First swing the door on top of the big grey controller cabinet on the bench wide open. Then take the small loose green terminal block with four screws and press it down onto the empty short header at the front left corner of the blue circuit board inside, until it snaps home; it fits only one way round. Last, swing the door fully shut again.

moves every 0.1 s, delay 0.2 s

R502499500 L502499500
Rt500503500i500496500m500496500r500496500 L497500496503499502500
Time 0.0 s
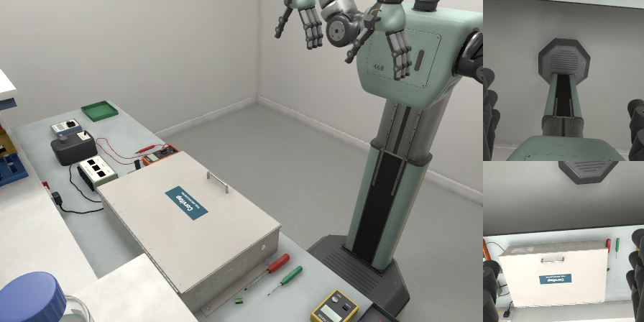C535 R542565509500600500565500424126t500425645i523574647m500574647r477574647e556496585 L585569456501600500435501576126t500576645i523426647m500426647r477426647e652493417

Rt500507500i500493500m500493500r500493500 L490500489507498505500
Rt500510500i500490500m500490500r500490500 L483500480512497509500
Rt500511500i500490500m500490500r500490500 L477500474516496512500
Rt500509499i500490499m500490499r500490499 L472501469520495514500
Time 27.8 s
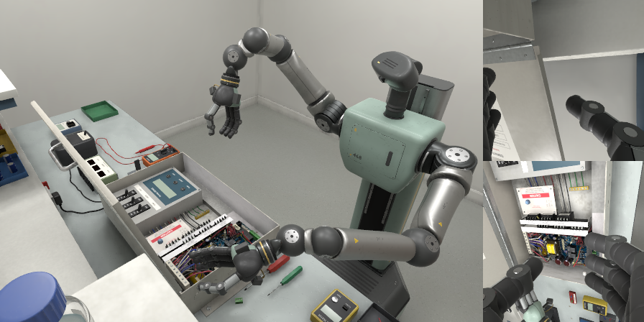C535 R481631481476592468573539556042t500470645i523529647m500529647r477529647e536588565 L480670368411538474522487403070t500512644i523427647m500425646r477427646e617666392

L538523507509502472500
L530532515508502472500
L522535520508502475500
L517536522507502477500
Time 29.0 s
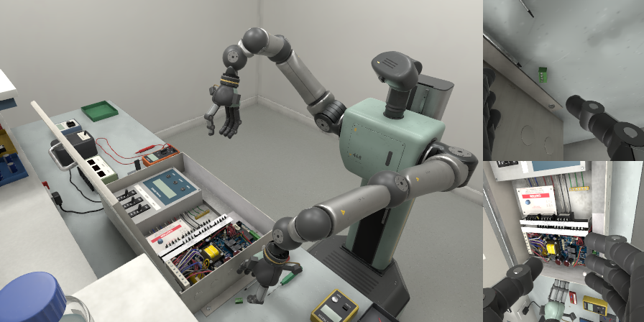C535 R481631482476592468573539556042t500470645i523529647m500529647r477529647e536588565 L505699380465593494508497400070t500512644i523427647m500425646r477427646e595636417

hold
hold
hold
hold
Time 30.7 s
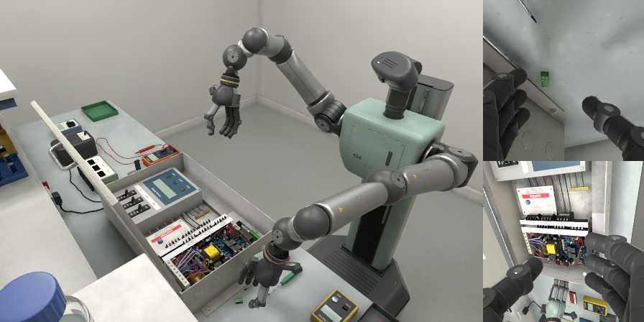C535 R481631481476592468573539556042t500470645i523529647m500529647r477529647e536588565 L505699380465593494509497400051t500529645i523461653m500460652r477462652e595637417

Li500519497m500519497r500518496
Li500518496m500518496r500518495
Li500518495m500514496r500517494
L503500501i500503497m500505497r500506499
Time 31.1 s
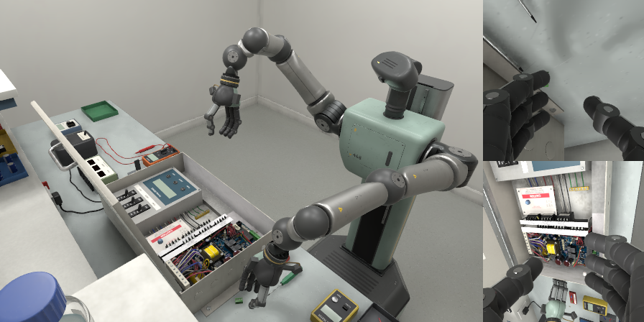C535 R481631481476592468573539556042t500470645i523529647m500529647r477529647e536588565 L505699380465593494509497400030t500529645i523483650m500482649r477484648e595637417

Li500512495m500504499r500512494
Li500510495r500510494
Li500511494
Li500507495
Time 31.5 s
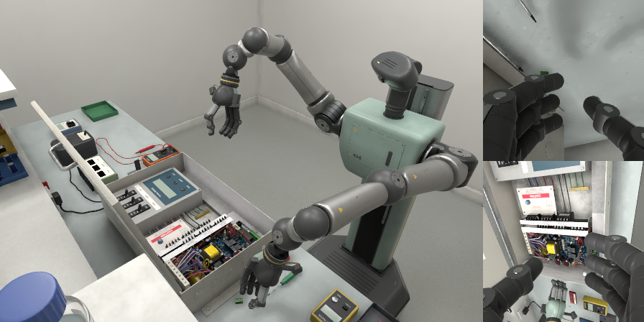C535 R481631481476592468573539556042t500470645i523529647m500529647r477529647e536588565 L505699380465593494509497400022t500529645i523496645m500489647r477499642e595637417

Li500505495
Li500504495
Li500504495
Li500503496
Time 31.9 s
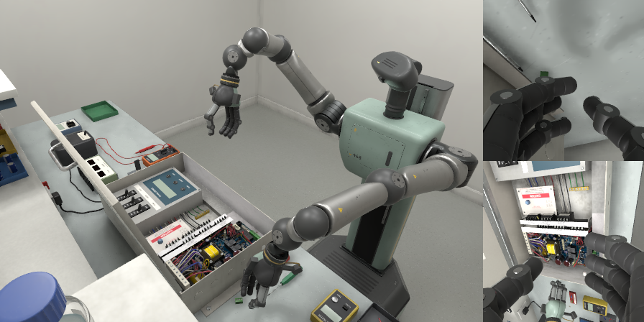C535 R481631481476592468573539556042t500470645i523529647m500529647r477529647e536588565 L505699380465593494509497400021t500529645i523504638m500490647r477502639e595637417

hold
hold
L498507507e498508499
L491515513500500501500e497514500
L487520516500499501500e495517503
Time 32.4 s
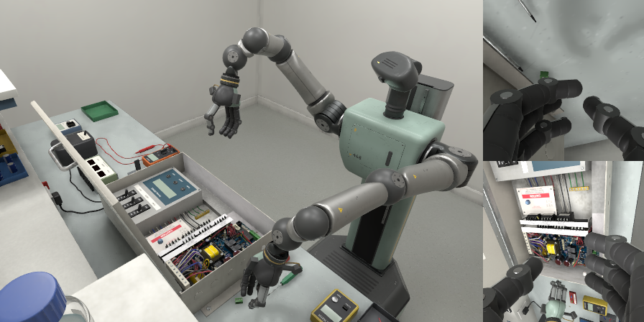C535 R481631481476592468573539556042t500470645i523529647m500529647r477529647e536588565 L504700380465593494509497400021t500529645i523507634m500491647r477502639e595638417

L486522517e495517505
L490522513500499501500
L494519506e499520497
L499515502e502518495
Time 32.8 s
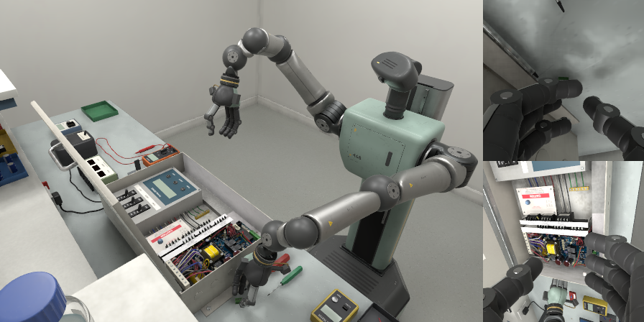C535 R481631481476592468573539556042t500470645i523529647m500529647r477529647e536588565 L498710387464593494510497401021t500529645i523507634m500491647r477502639e593645419

L502511500500500501500e502514495
L503505500m500499500e501507498
Lm500498501
Lm500497502
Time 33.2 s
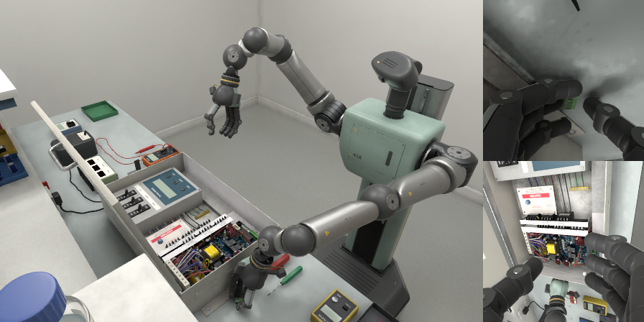C535 R481631482476592467573539556042t500470645i523529647m500529647r477529647e536588565 L496714387463592493510497401020t500529645i523507634m500492646r477502639e594650417

hold
Lt500499501
L506501500
L508498501
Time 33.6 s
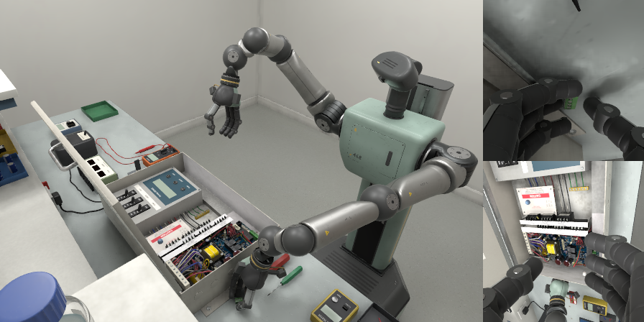C535 R481631482476592468573539556042t500470645i523529647m500529647r477529647e536588565 L496714387463592493510497401020t500529645i523507634m500492646r477502639e594650417

L508498501t500499500m500496502
Lt500501500m500496502
Lm500497501
Lm500498500
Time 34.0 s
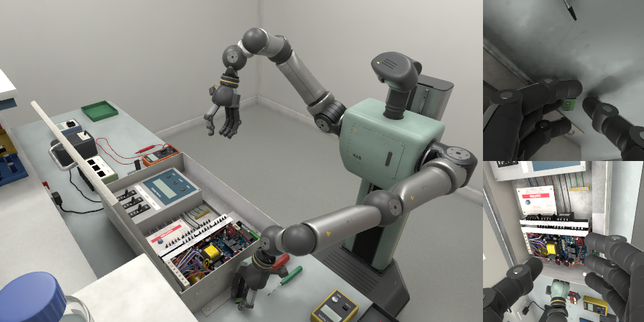C535 R481631481476592468573539556042t500470645i523529647m500529647r477529647e536588565 L498713387463593493511497401021t500529645i523507634m500490647r477502639e596653414

Lt500492500
Lt500494501m500503499
Lt500494501m500505499
Lt500493501
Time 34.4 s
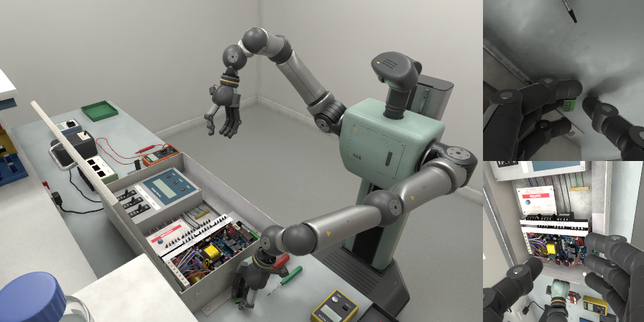C535 R481631481476592468573539556042t500470645i523529647m500529647r477529647e536588565 L498713387463593493510497401018t500525646i523507634m500489647r477502639e596653414

Lt500493500
Lt500492500m500500501
Lt500491499m500499501
Lt500490498m500498500
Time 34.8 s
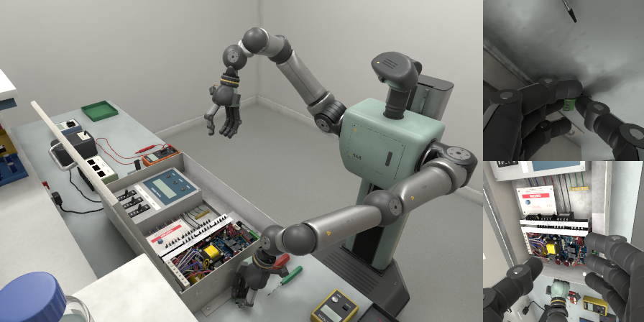C535 R481631481476592468573539556042t500470645i523529647m500529647r477529647e536588565 L498713387463593493510497401009t500520647i523507634m500493647r477502639e596653414

hold
hold
L502498501m500503498
L502496501m500507498
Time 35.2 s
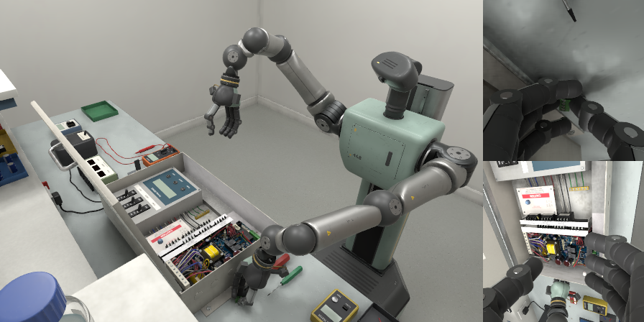C535 R481631481476592468573539556042t500470645i523529647m500529647r477529647e536588565 L498713387463593493510497401008t500514646i523507634m500489647r477502639e596653414

L503494501m500507497
L504493500
L504495499
hold
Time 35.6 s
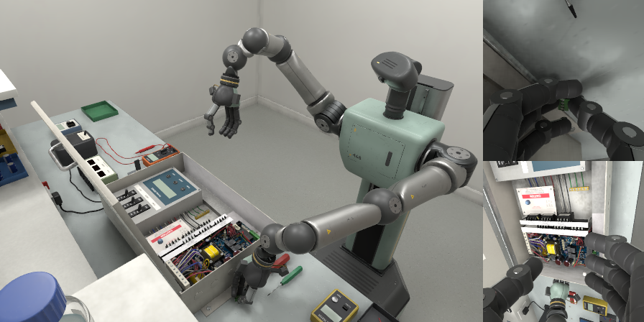C535 R481631481476592468573539556042t500470645i523529647m500529647r477529647e536588565 L498711387463593493510497401007t500514646i523507634m500488647r477502639e595651414

L503499501
hold
hold
hold
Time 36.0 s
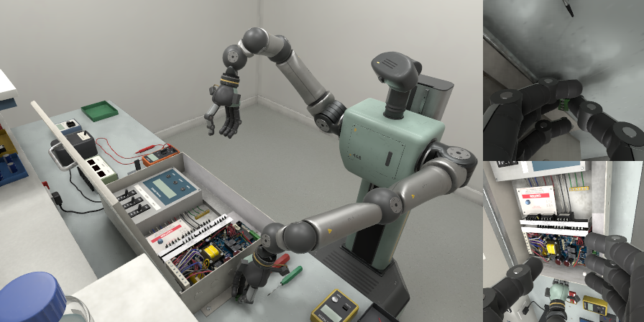C535 R481631481476592468573539556042t500470645i523529647m500529647r477529647e536588565 L498711387463593493510497401007t500514646i523507634m500488647r477502639e595651414

hold
hold
L502499500
hold
L503498501
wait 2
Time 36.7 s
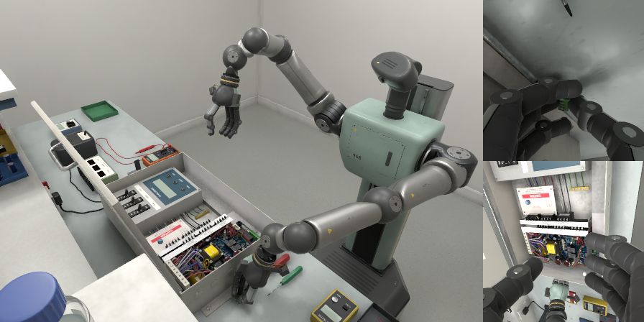C535 R481631481476592468573539556042t500470645i523529647m500529647r477529647e536588565 L498711387463593493510497401007t500514646i523507634m500488647r477502639e595650414

L505491500
L508484499
L509485500500502500500
L510492502500504500500
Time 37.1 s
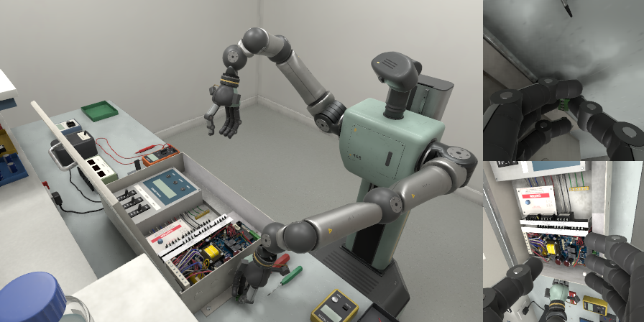C535 R481631481476592468573539556042t500470645i523529647m500529647r477529647e536588565 L499708387463593493510497401007t500514646i523507634m500488647r477502639e596650413

L511494502500505500500
L511495502500505500500
L507491501499505502500e506496490
L508492503500505501500e509486490
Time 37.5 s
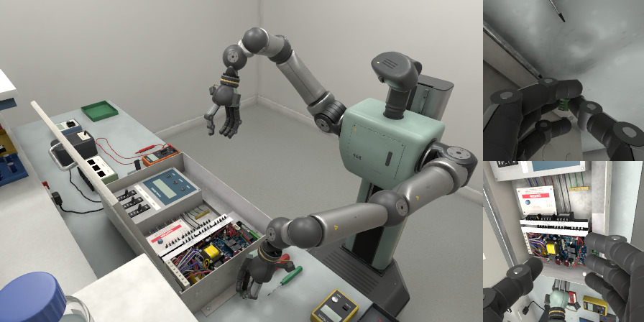C535 R481631481476592468573539556042t500470645i523529647m500529647r477529647e536588565 L502705387463593495505497400007t500514646i523507634m500488647r477502639e599651409

L518495505500511500500e517487479
L530497509501519499500e530494469
L538499511501524499500e532496468
L539496512500528500500e534493471
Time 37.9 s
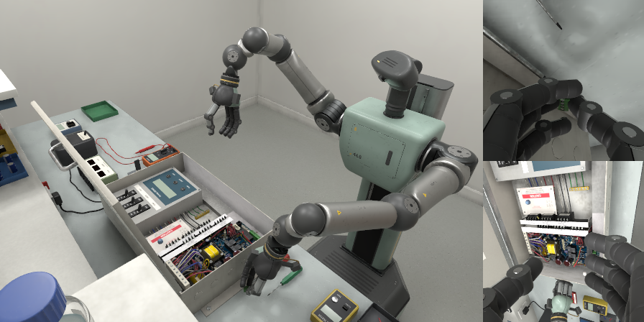C535 R481631482477592467573539556042t500470645i523529647m500529647r477529647e536588565 L508702389462592500490496401007t500514646i523507634m500488647r477502639e608648399

L540496514500530500500e532489476
L540495515500530500500e531486480
L539495514501530500500e528481485
L539497513501530500500e527479488
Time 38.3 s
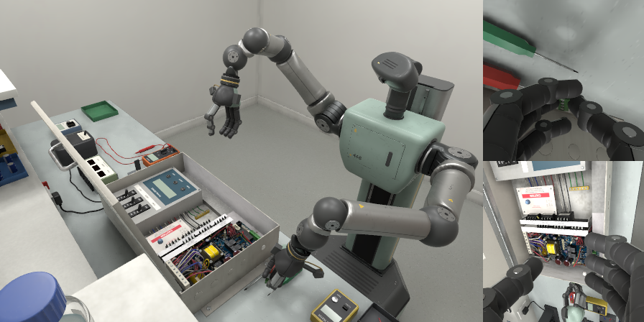C535 R481631481476592468573539556042t500470645i523529647m500529647r477529647e536588565 L525702395466593515451496413007t500514646i523507634m500488647r477502639e623644387

L541498513500530500500e525479491
L541498513500530501500e524476494
L539498513500528500500e520474498
L535498512500526500500e515475501
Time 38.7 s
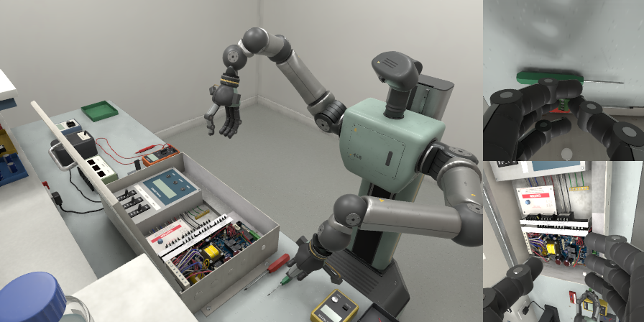C535 R481631481476592468573539556042t500470645i523529647m500529647r477529647e536588565 L542701401476593529418497442007t500514646i523507634m500488647r477502639e636634382

L528503510500521500500e510481502
L521513507500515500500e507492500
L514520504500509500500e500503499
L507524501
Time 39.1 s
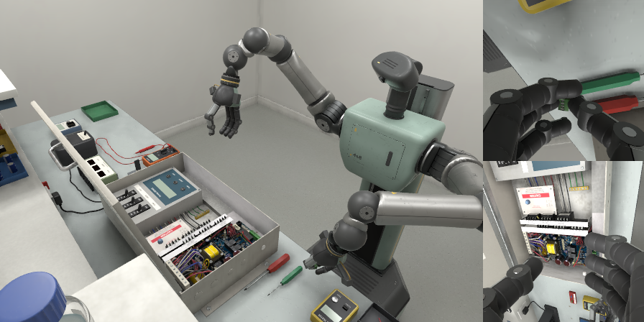C535 R481631481476592468573539556042t500470645i523529647m500529647r477529647e536588565 L557703405487593535403496474007t500514646i523507634m500488647r477502639e642626382

L501521500500501500500
L500516500
L501509501
L501503501
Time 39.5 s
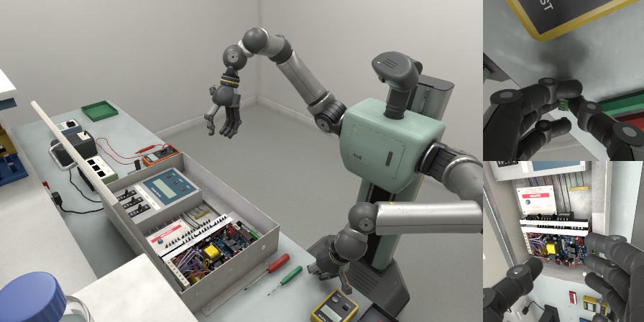C535 R481631481476592468573539556042t500470645i523529647m500529647r477529647e536588565 L559712406490593536402497480007t500514646i523507634m500488647r477502639e641630381

Lm500504500
hold
hold
Lt500505499m500496500
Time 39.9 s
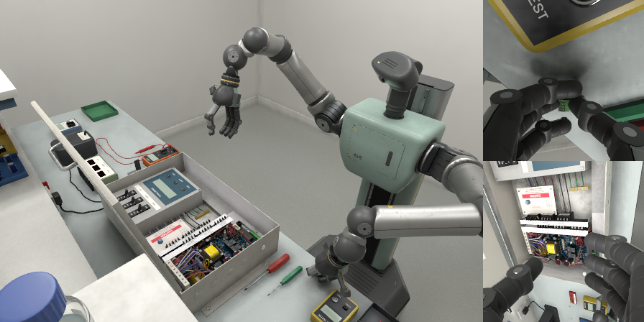C535 R481631481476592468573539556042t500470645i523529647m500529647r477529647e536588565 L559713406489593536402496480007t500514646i523507634m500489647r477502639e641630381

Lm500497500
hold
Lt500505499m500497500
L501501500t500505499m500496500
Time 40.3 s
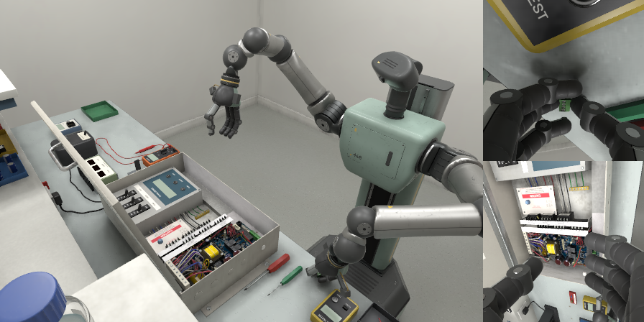C535 R481631481476592468573539556042t500470645i523529647m500529647r477529647e536588565 L559714406489593536402497480011t500517645i523507634m500489646r477502639e641631381

Lt500508500
Lt500509501m500494501
Lt500510501m500492502
Lt500511501
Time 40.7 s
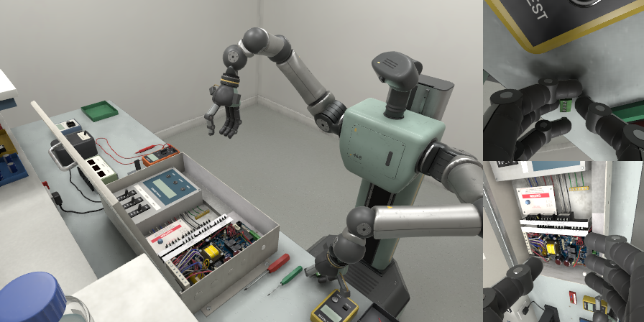C535 R481631481476592468573539556042t500470645i523529647m500529647r477529647e536588565 L559714406489593536402497480019t500524645i523507634m500488645r477502639e641631381

Lt500511501m500493502
Lt500507500
Lt500501500
L502500501t500498500m500496502
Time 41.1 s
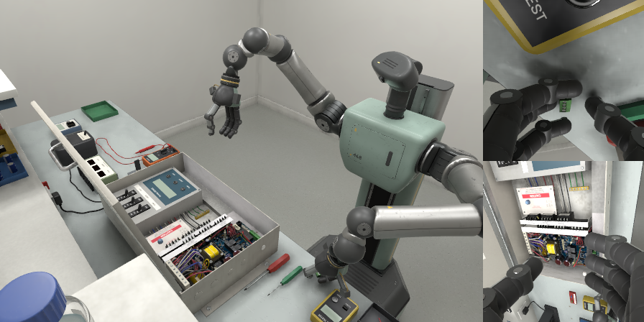C535 R481631481476592468573539556042t500470645i523529647m500529647r477529647e536588565 L559714406489593536402496480031t500534646i523507634m500485646r477502639e641631381

R502495500e500496498 L502497501t500497500m500497502e498497500
R502489500e500490498 L501490500m500498502e498490501
R501482501e499483497 L501482500t500498500m500498501e498484501
R501476501e500479496 L501476501t500497500e498479501
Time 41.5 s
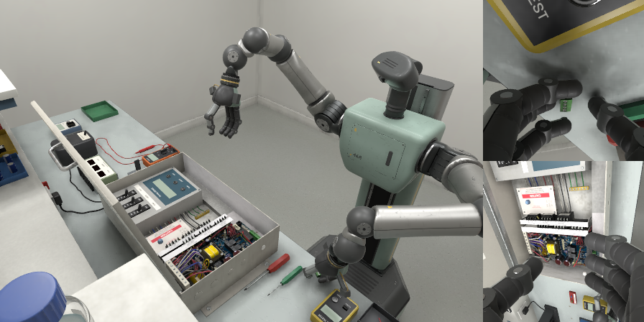C535 R481630481476592468573539556042t500470645i523529647m500529647r477529647e536586565 L559713406490593536402497480033t500534646i523507634m500483647r477502639e641628381

R502473501e501477495 L501473501t500497499m500500499e498477501
R502475501e500478496 L501475500e498478501
R501478500e499479497 L501477500e498479501
R501481500e499481498 L501480500t500499500e497481501
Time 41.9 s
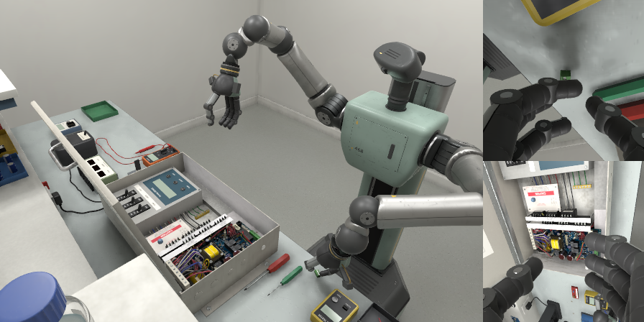C535 R481619481476592468573539556042t500470645i523529647m500529647r477529647e537576564 L559703406490593536402497480031t500531645i523507634m500482647r477502639e642619381

R501480500e499481498 L501480501e497481501
R501478501e499480497 L501479501e498481501
R501479501e499480498 L501480501e498481500
R502479500e499480498 L501479500e497480501
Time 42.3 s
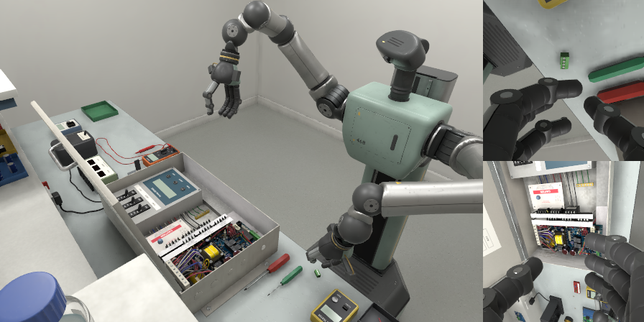C535 R481610481476592468573539556042t500470645i523529647m500529647r477529647e537567564 L559694406490593536402497480029t500530645i523507634m500483647r477502639e642610381

R501479500e499480497 L501479500e497480501
R501480501e499480498 L501480500e497481501
R501485501e497482500 L501485501e497483500
R501492501e496489500 L501492501e497490500
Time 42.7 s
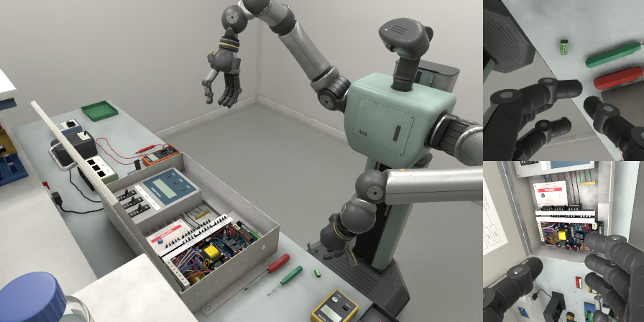C535 R481600481476592468573539556042t500470645i523529647m500529647r477529647e537558564 L559684406490593536402497480029t500530645i523507634m500483647r477502639e641601381

hold
R501499500 L501499500
hold
hold
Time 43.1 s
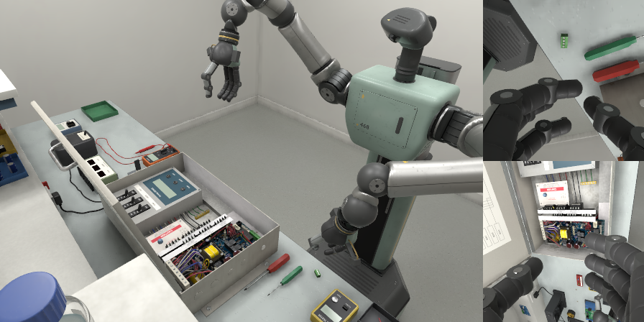C535 R481599481476592468573539556042t500470645i523529647m500529647r477529647e536556565 L559682406490593536402497480029t500530645i523507634m500483647r477502639e641598381

L502498499501499501500t500497500i500496503m500496500r500496502
Rt500496500i500503500m500504500r500504500 L504493493503495504500i500470512m500493500r500473507
Rt500492500i500507500m500507500r500507500 L506487486505490507500t500501500i500466512m500490500r500472507
Rt500491500i500508500m500508500r500508500 L509481478507485511500t500505500i500468508m500489500r500472505
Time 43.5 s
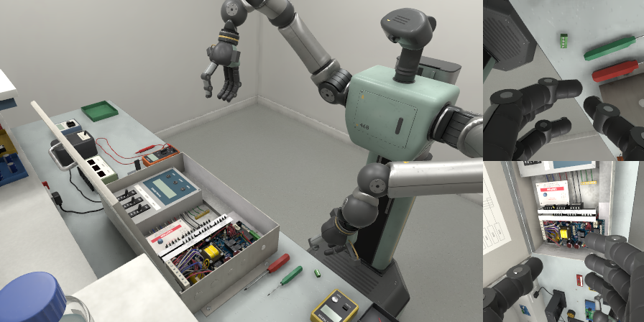C535 R481599481476592468573539556042t500470645i523529647m500529647r477529647e536556565 L559681405488592537402496479030t500529645i523505636m500481647r477500640e645599380

R504500499r500506500 L511478473508482513500t500509500i500479502m500488500r500481502
R510506493501501499500 L513475470509480515500t500511500i500485500m500488500r500485500
R516514486502502497500i500502500 L511474469510478516500t500512500i500487500m500488500r500487500
R522523478502503495500 L508474469511478516500t500513500i500488500m500488500r500487500
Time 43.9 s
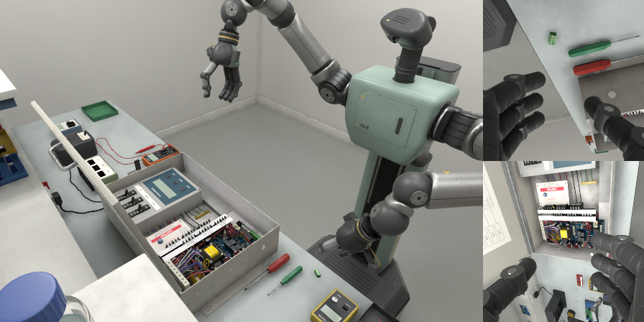C535 R482599481477592468573538556057t500462645i523537647m500537647r477537647e536556565 L562673395464584540412484455047t500533645i523469647m500468647r477469647e668605375

R527528472502505494500 L503475470511478516500t500513500i500488500m500488500r500488500
R531533469503506494500 L497476472510478516500t500513500i500488500m500488500r500488500
R535536466504506493500e497500469 L493475472510478516500t500513500i500488500m500488500r500488500
R536537465504506492500e501498466 L491475473510478516500t500513500i500488500m500488500r500488500
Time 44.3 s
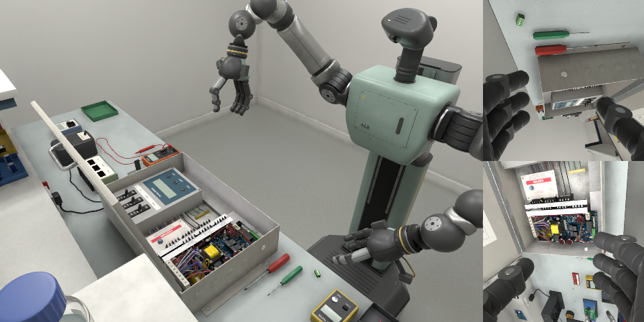C535 R494612468482595473580529552059t500461645i523538647m500537647r477537647e532558557 L563660380429563533442475423078t500548645i523453647m500452647r477453647e689614376

R536537465503505492500e497504463 L491476474510478517500t500513500i500488500m500488500r500488500
R536537465503505492500e494510462 L490477474510478517500t500513500i500488500m500488500r500488500
R536538465503506492500 L489476474510477516500t500513499i500488499m500489499r500488499
R535537465503506492500 L490477476510478515500t500511500i500489500m500489500r500489500
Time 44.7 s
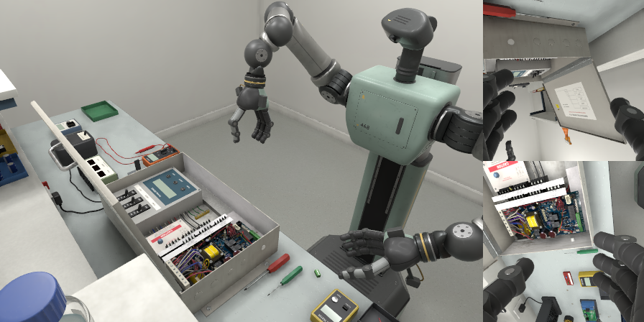C535 R508627454491597480586518547059t500461645i523538647m500537647r477537647e532559541 L559651368411542516473477407104t500561646i523440647m500440647r477440647e698619378

R535537465503506492500 L491478478509480515500t500509500i500492500m500492500r500492500
R536537466503506493500 L492480480507483513500r500496500
R536538465503506493500 L492482483507485512500i500499500m500499500e492503497
R536538465503506492500 L493485486506487510500e492502497
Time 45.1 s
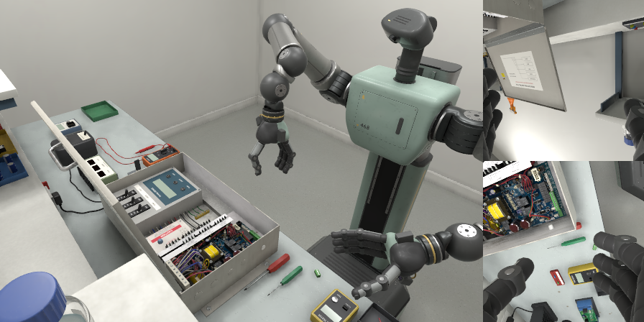C535 R524644438500599486592505539059t500461645i523538647m500537647r477537647e530566522 L554641357403521491507490401126t500574645i523427647m500426647r477426647e699622379

R535537466503506492500 L494489490504489508500e492502497
R536538466504506492500 L496493495502493505500
R535538467503505492500
R531542471502505494500 L501498502500500500500
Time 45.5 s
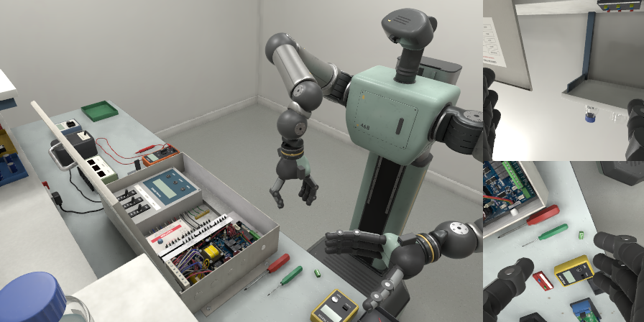C535 R540661422510599491595493531059t500461645i523538647m500537647r477537647e533578502 L551636350404509474526500403126t500576645i523426647m500426647r477426647e697622378

R524546477502504495500
R514547486
R506547494500501499500
R502541499
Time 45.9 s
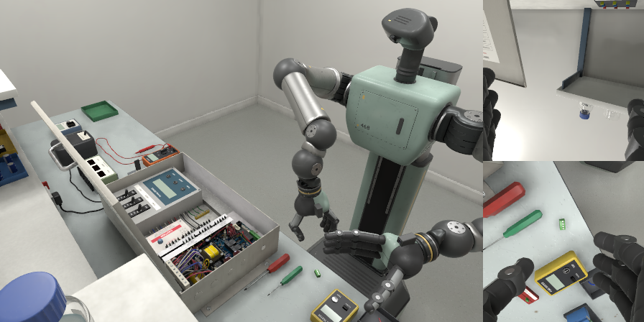C535 R552680410519598495596483524059t500461645i523538647m500537647r477537647e538593488 L551635350404509474527501404126t500576645i523426647m500426647r477426647e697622378

R502534500
R502527500
R502522500
R501512501
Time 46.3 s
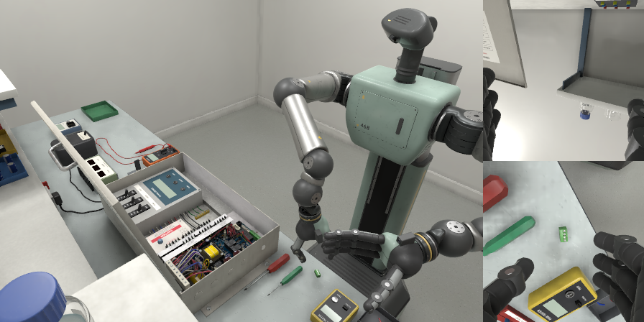C535 R554698408519598495596482523059t500461645i523538647m500537647r477537647e537603485 L551635350404509474527501404126t500576645i523426647m500426647r477426647e697622378

hold
hold
hold
R500499501
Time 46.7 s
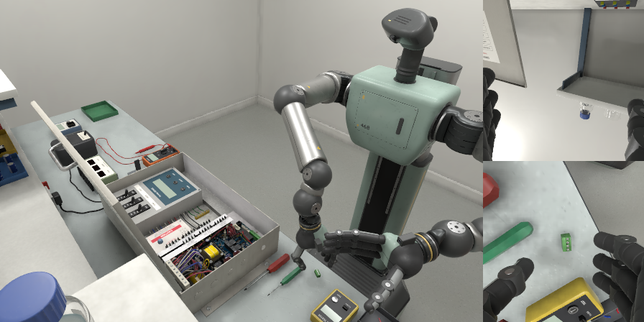C535 R554703408519598494596483523059t500461645i523538647m500537647r477537647e537605484 L551635350404509474527501404126t500576645i523426647m500426647r477426647e697622378

L500499501
L499499501
L497498502
hold
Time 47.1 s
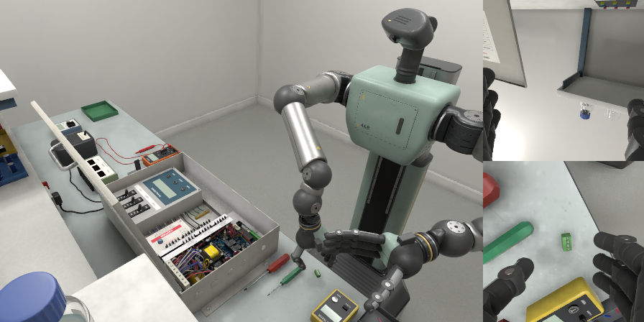C535 R554702408519598494596483523059t500461645i523538647m500537647r477537647e537605484 L551635350404509474527501404126t500576645i523426647m500426647r477426647e696622378

hold
L500499502
hold
Rt500507500i500503500r500495500
Rt500518501
Rt500521499r500496500
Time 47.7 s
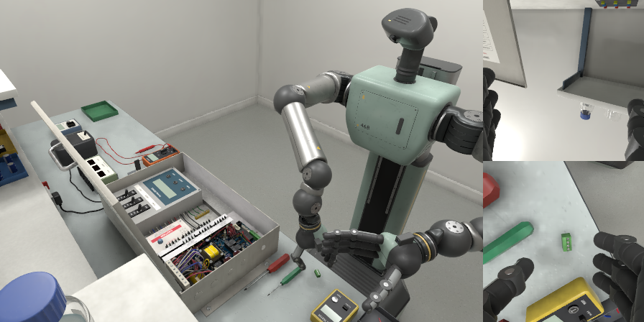C535 R554702408519598494596483523059t500461645i523538647m500537647r477537647e537605484 L550635350404509474527501404126t500576645i523426647m500426647r477426647e696622377

Rt500521498
Rt500521496
Rt500520496
hold
